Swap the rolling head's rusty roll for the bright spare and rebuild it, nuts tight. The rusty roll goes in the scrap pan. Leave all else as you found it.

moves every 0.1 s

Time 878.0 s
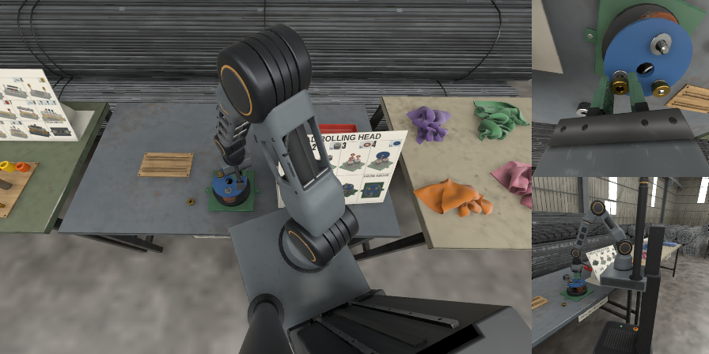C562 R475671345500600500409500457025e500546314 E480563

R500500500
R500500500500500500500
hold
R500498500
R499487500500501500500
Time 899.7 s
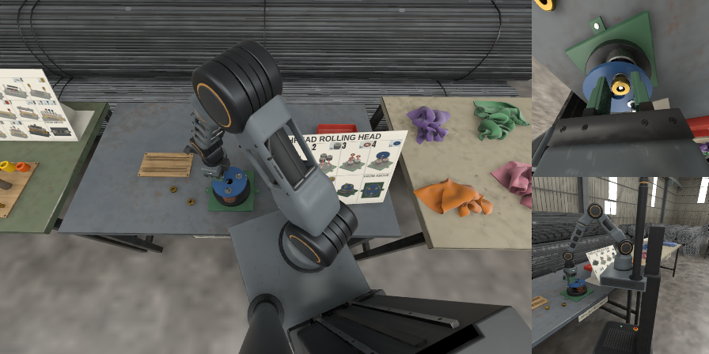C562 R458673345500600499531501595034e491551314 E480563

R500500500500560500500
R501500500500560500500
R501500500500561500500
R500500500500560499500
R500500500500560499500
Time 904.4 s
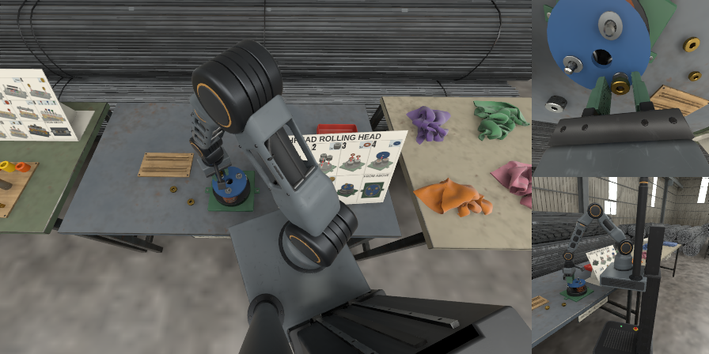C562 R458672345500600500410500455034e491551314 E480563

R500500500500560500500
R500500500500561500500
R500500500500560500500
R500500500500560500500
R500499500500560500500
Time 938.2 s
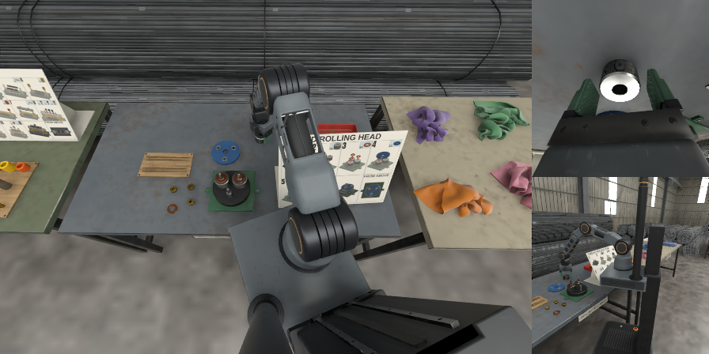C562 R496693407500600500567500426076e511581350 E480563

R500506500500500500460
R500502500500500500460
hold
hold
R500499501500500500460
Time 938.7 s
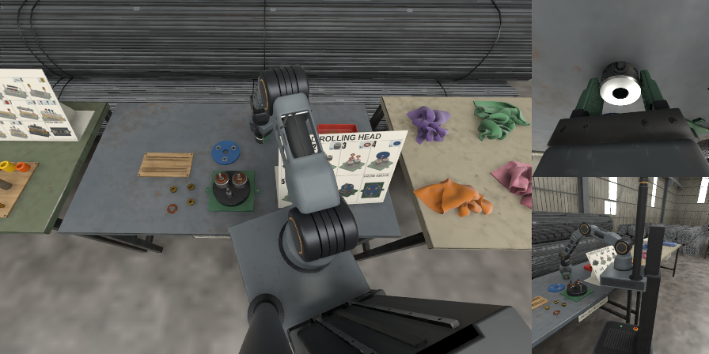C562 R496694406500600500567500426058e510582350 E480563

R500499500500500500460
R500499500500500500490
R500499500500500500490
R500499500500500500490
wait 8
R498486496500498500500
R496472490500496500500
R491463477500493500500
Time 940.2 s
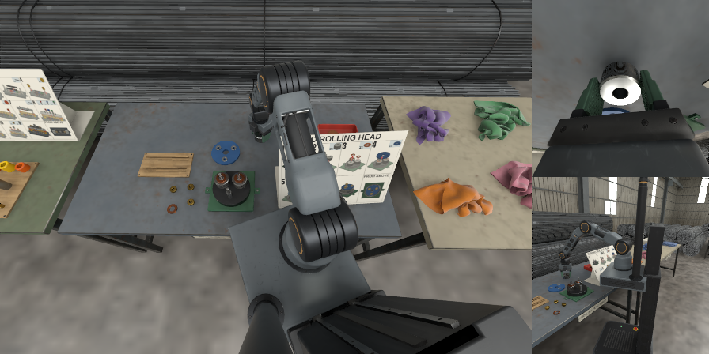C562 R496689404500600500569500428057e510577348 E480563

R487460464500489500500
R483462456500487500500
R482466453500486500500
R482470451499485500500
R481471449499484500500
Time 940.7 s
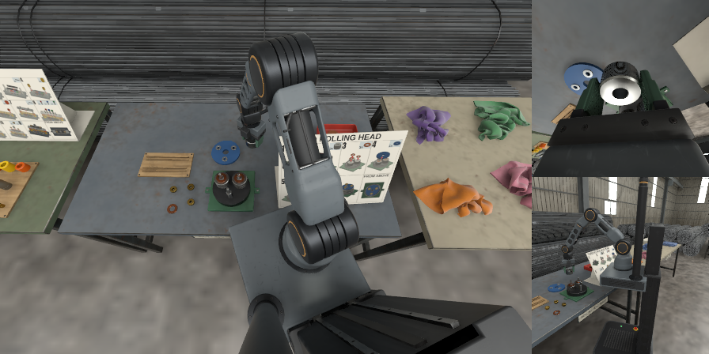C562 R487671382500600500584500446057e507556332 E480563

R481473448500484500500
R481475448500484500500
R481478448499484500500
R480481448499484500500
R480484447500484500500
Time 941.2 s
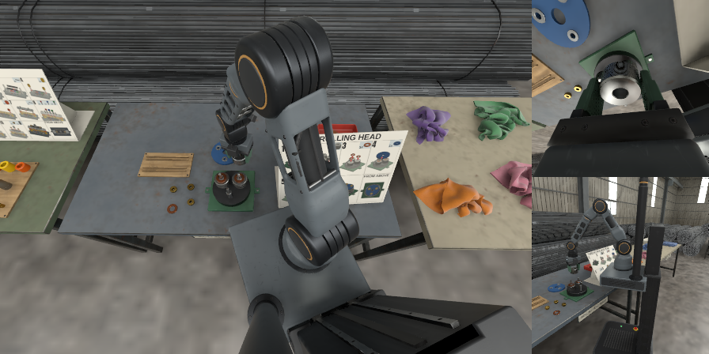C562 R476659355500600500596500473057e506542312 E480563

R480488447500484500500
R481497450499485500500
R483505456499486500500
R489512471499491500500
R495515485500496500500
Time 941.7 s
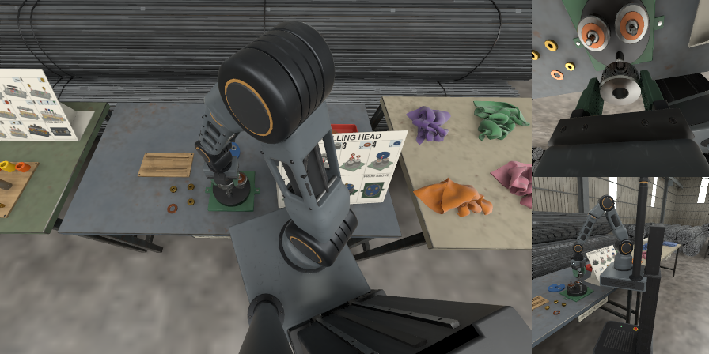C562 R467660332500600500600500497057e503539301 E480563

R498511495
hold
hold
hold
hold
hold
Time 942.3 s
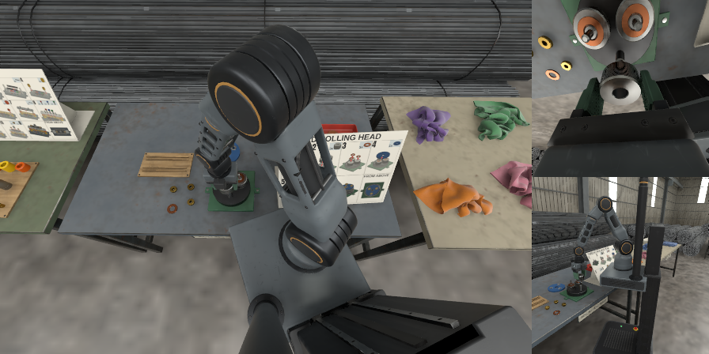C562 R467663330500600500600500498057e501540302 E480563

hold
R501499500
hold
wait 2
R500509500
R499519500
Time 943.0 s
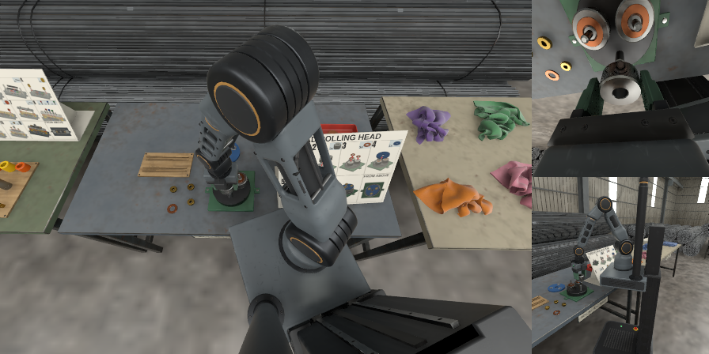C562 R467664330500600500600500498057e499541303 E480563

R499522500
R500518500
R501512500
R500507500
R500506500
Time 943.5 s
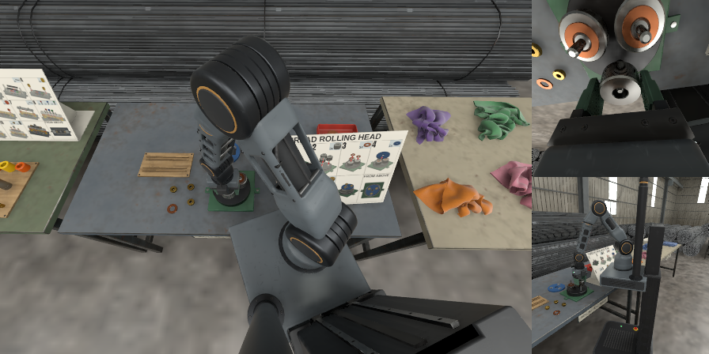C562 R467675330500600500600500498057e493547308 E480563

R500505500
R500503500
hold
hold
hold
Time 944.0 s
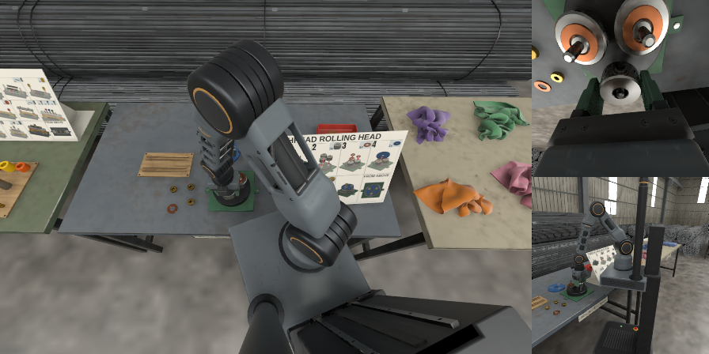C562 R467677330500600500600500498057e491548309 E480563

R501506500
R501514500
R500517500
R500516500500499500511
R500510500
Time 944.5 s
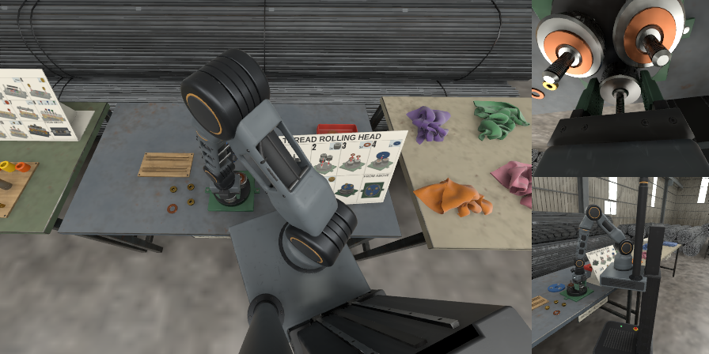C562 R467685330500600500600500499057e487553313 E480563

R500502500500500500500
hold
hold
hold
hold
hold
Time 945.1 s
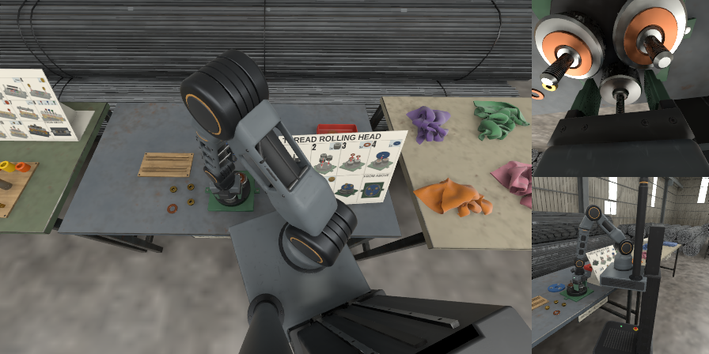C562 R466685330500600500600500499068e486554313 E480563

R500488500
R500476500
R501470500
R500469499499500500484
R497467499
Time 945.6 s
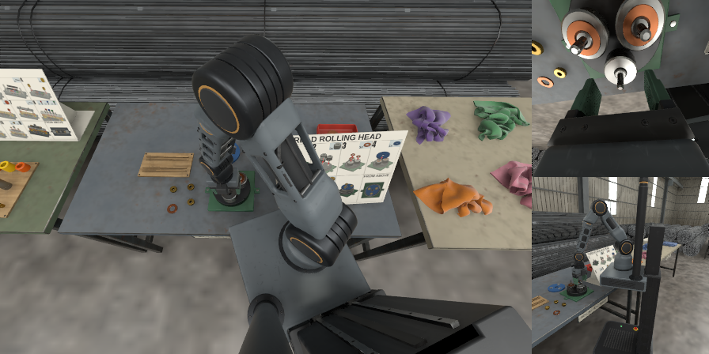C562 R466671330500600500600500499067e494546307 E480563

R491467499
R471476496
R451489492
R442505490
R441517490
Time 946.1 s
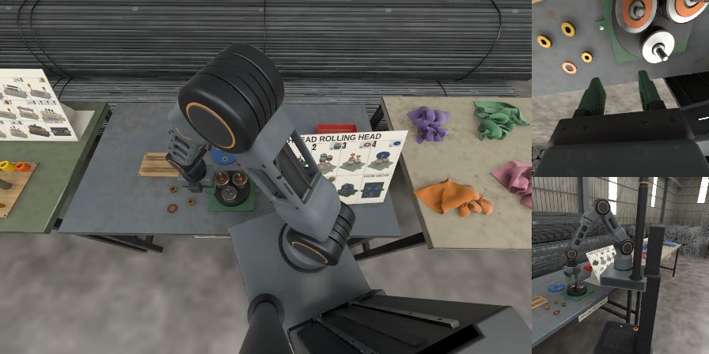C562 R446665327500600500600500499052e491545301 E480563

R443525491
R444531491
R447535491
R450538491
R457540492
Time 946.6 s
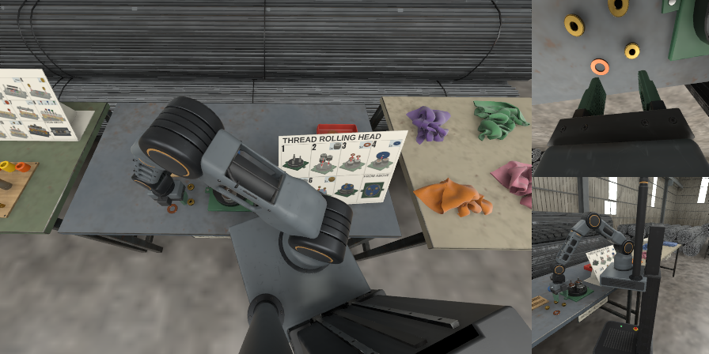C562 R417682322501600500600499499052e470564302 E480563

R464540494
R477534497
R488526498
R495515499
hold
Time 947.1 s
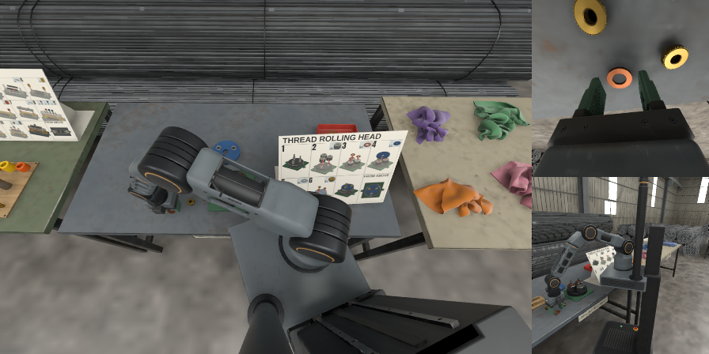C562 R408695320500600499600500499052e461581302 E480563

hold
hold
R500507501
R500512501501500500460
R501510500501500500460
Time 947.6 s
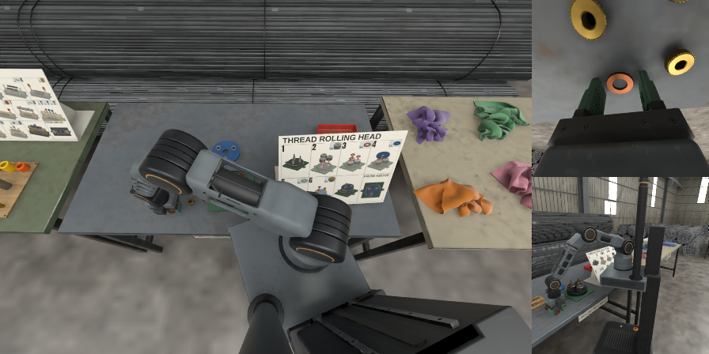C562 R409698321500600500600500499052e460583302 E480563

R500503500500500500460
R501500500
R500500500500500500460
R500500500500500500460
R500500500500500500490
R500500500500500500490
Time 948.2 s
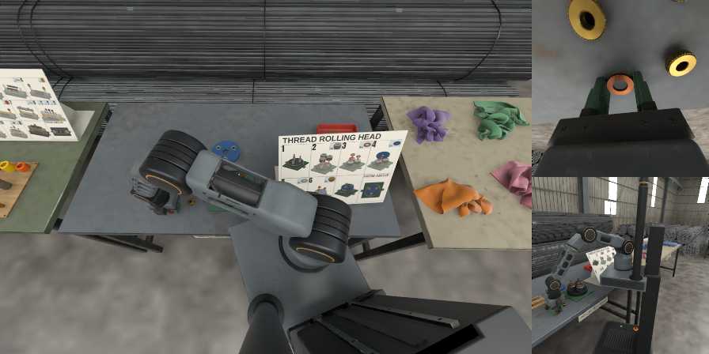C562 R408699321500600500600500499039e460583302 E480563

R500500500500500500490
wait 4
R505486501
R512471502
R525459504
R537457506
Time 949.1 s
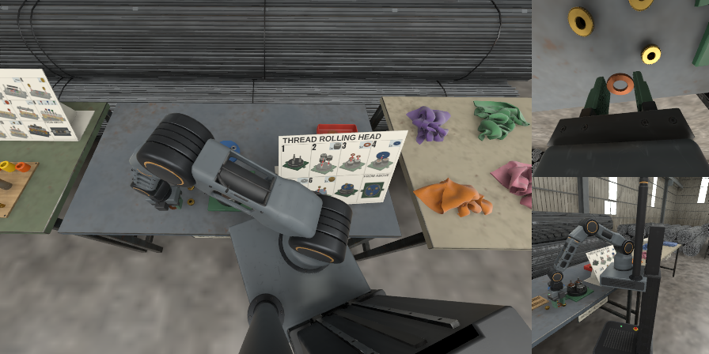C562 R416686322499600500600501499039e465573302 E480563

R545459508
R550462508
R552465509
R553468509
R556472509
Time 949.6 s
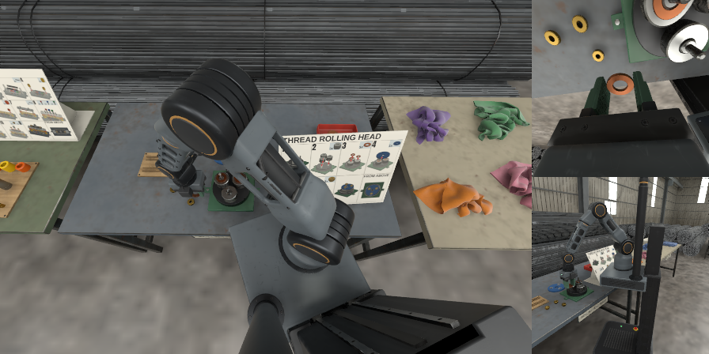C562 R443667326499600500600501499039e484550302 E480563

R556477509
R554488509
R549500508
R534511506
R517517503
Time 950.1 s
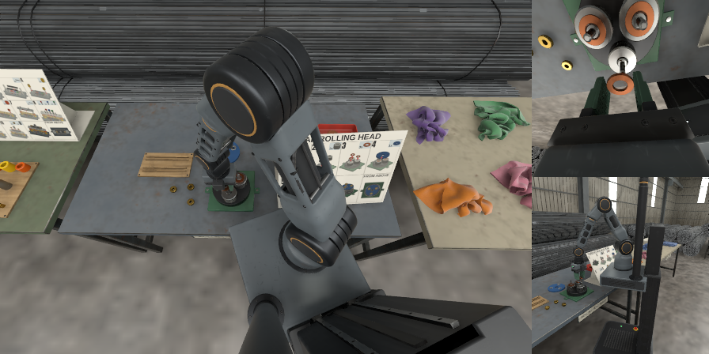C562 R466665330499600500600501499039e499541303 E480563

R505513501
hold
hold
hold
R500510500
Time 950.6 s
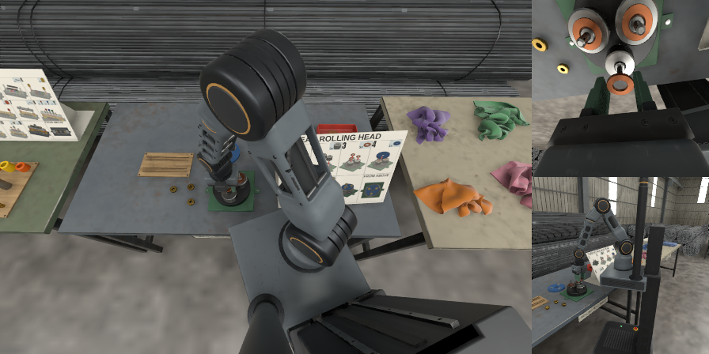C562 R467668330500600500600500499039e497543305 E480563

R500521500
R500524501
R500519501
R500513500
R500508500
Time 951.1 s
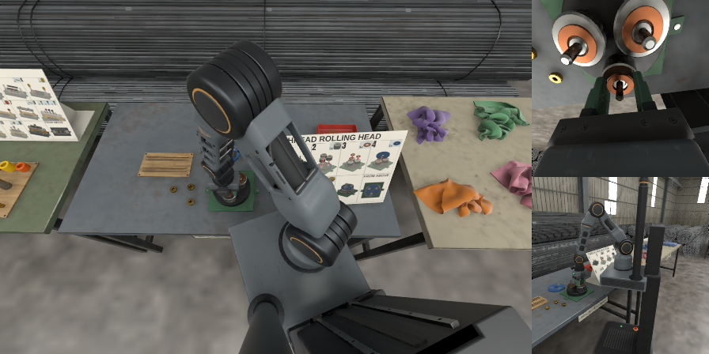C562 R467678330500600500600500499039e491549310 E480563

R500506500
R500505500500500500511
hold
R500501500
hold
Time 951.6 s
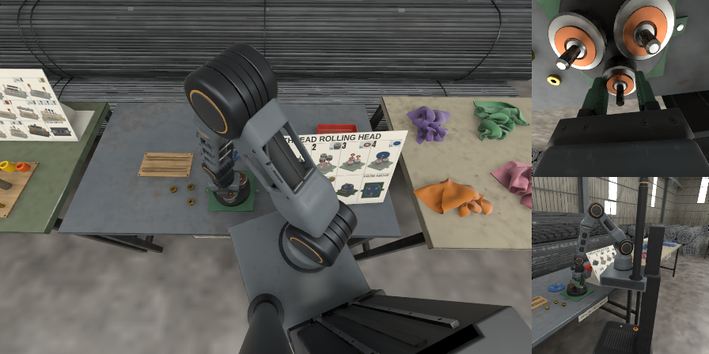C562 R467680330500600500600500499048e489550311 E480563

hold
hold
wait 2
R501488500
R501475500500500500460
R500468501500500500460
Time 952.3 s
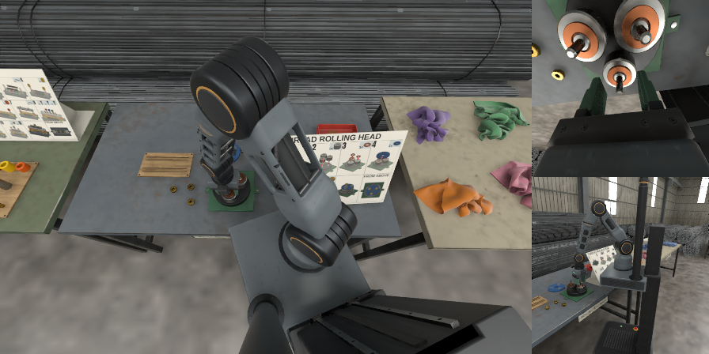C562 R467675330500600500600500499050e493547308 E480563

R499468505498502500460
R495472522491509501460
R491477540483517502461
R488491552477522504500
R486505556476524506500
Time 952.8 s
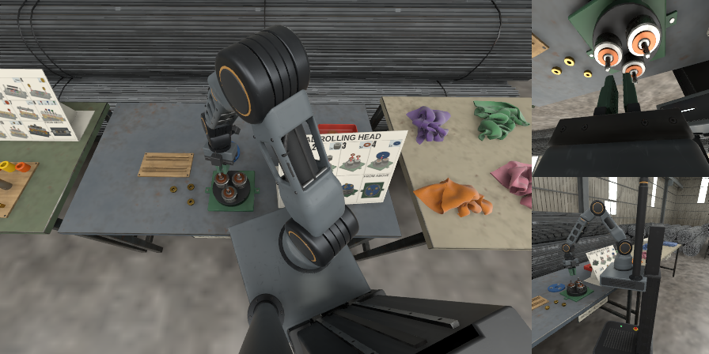C562 R463662348492597475596501473007e500546314 E480563

R485516558477524508500
R485522558478524509500
R486528554481522511500
R487533551483521512500
R488539544486518511500
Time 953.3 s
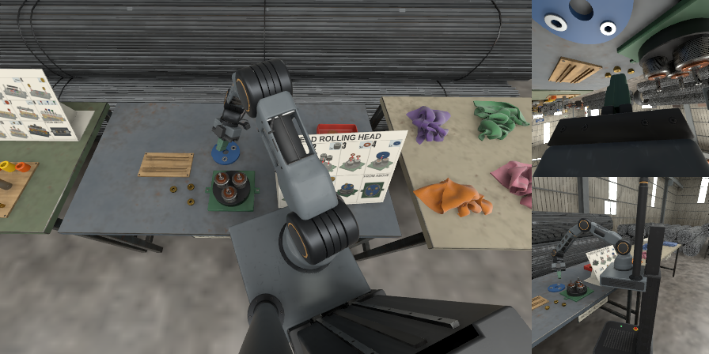C562 R456676377460578451578500437000e499575342 E480563

R491542535490515509500
R494537521494510506500
R497528509
R498516502500502501500
hold
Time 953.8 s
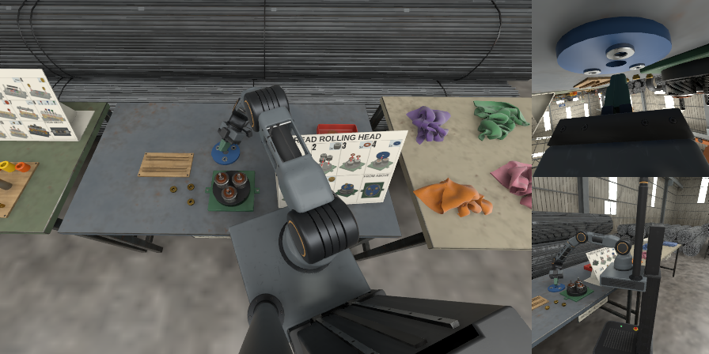C562 R454690384449570450570500428000e501597351 E480563

hold
R500500500
R500501500
R500506500
R500512500
R500514500
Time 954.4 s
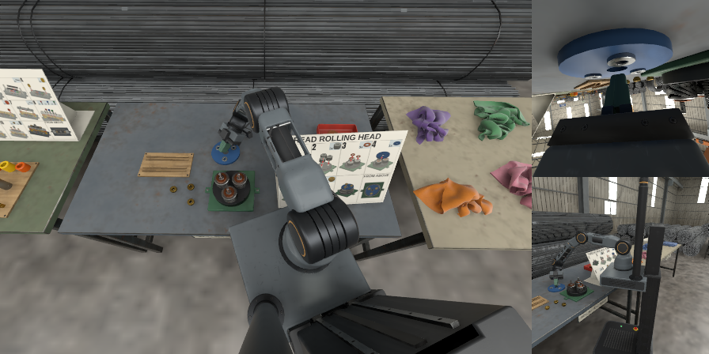C562 R454692384449571451569500428000e501599351 E480563

R500511500500500500540
hold
hold
R500499501
hold
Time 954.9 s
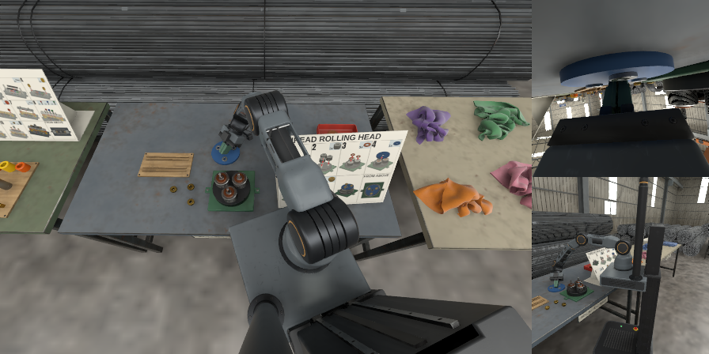C562 R454695384449570451569500428001e501601352 E480563

hold
hold
R499498500
R499496500
R499493500
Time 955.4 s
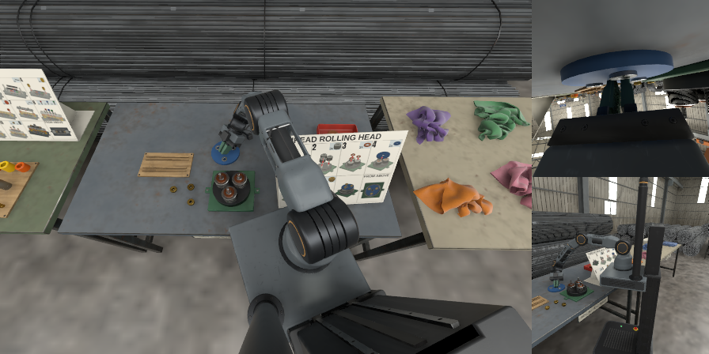C562 R454695384449571451569500428006e501601351 E480563

R500490500
hold
hold
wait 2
R501497500
R501493500
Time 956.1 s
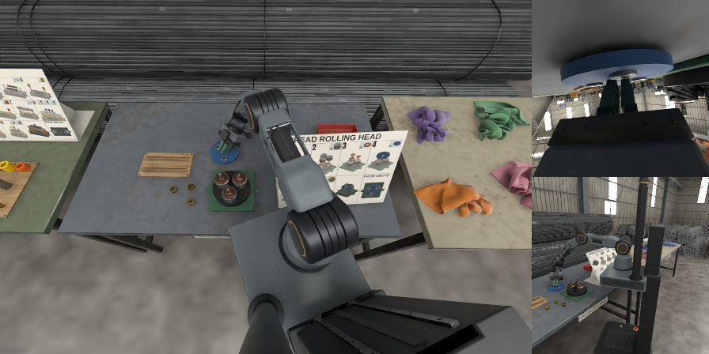C562 R454693384449571451569500428007e501599351 E480563

R501484500
R501475498
R502469495
R503462492
R504457486
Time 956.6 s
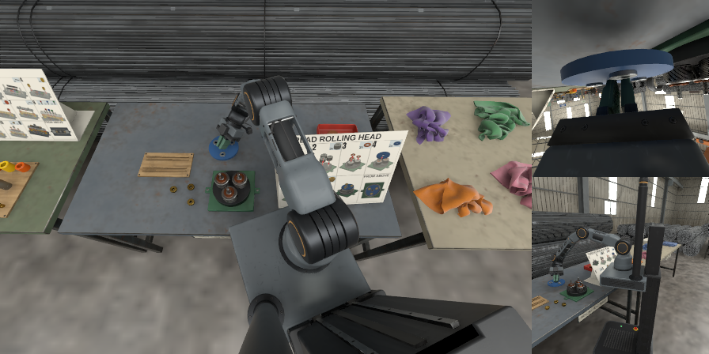C562 R454680382449571451569500428007e502587348 E480563

R506455478
R508453469
R510457461
R512463454
R513472451
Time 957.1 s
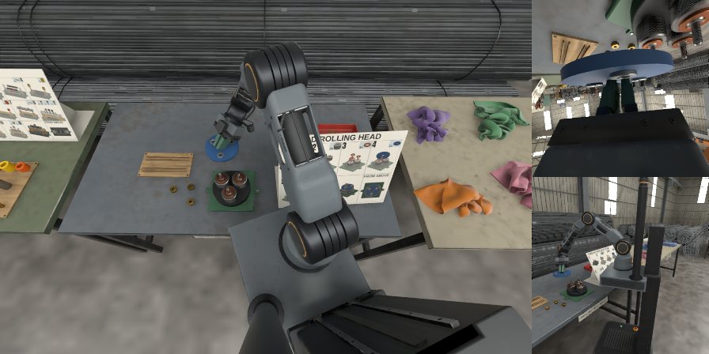C562 R458659365449571451569500428007e505561336 E480563

R513481450
R512491454
R511500459
R510508467
R507514476
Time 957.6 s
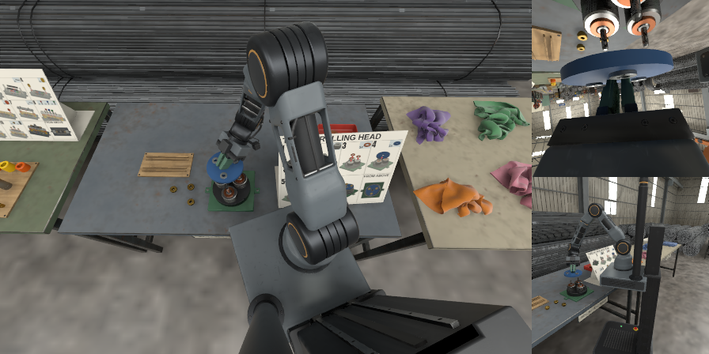C562 R463656344449571451569500428007e508550325 E480563

R504516485
R503514492
R502509497
R502504500
hold
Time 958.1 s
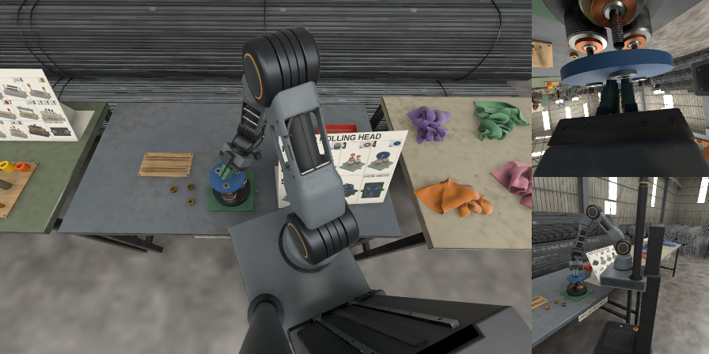C562 R465664338449570451569500428007e506552327 E480563

hold
hold
R500501500
R500504500
R500505500
R501504500
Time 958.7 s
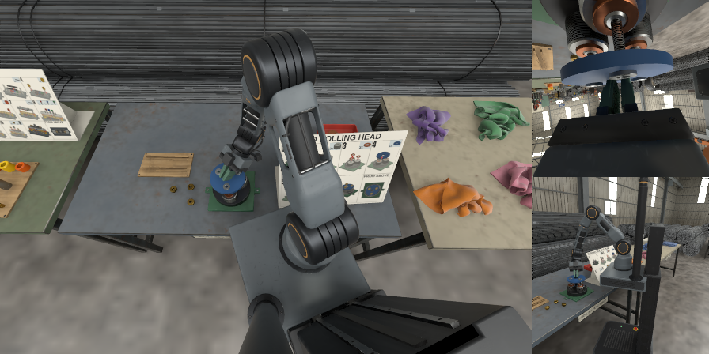C562 R465666338449570451569500428007e505554329 E480563

R501505500
R501506500
R500506500
R500505500
R501502500
